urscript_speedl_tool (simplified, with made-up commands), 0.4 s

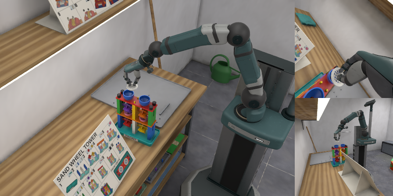R -47 980 1228, 0 100 -2, -97 0 24, 6, tips 16 34 124, 21 55 125, 3 55 126. Base. Camera 1332, 2 66 75, 100 -3 0

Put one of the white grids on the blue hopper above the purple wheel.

speedl(in_tool([0.001, 0.047, 0.078, -0.06, -0.07, -0.09]), a=5)
rq_move(255)
set_thumb([0.000, 0.000, 0.000])
set_index([0.000, 0.000, 0.000])
set_middle([0.000, 0.000, 0.000])
set_base([0.000, 0.000, 0.000])
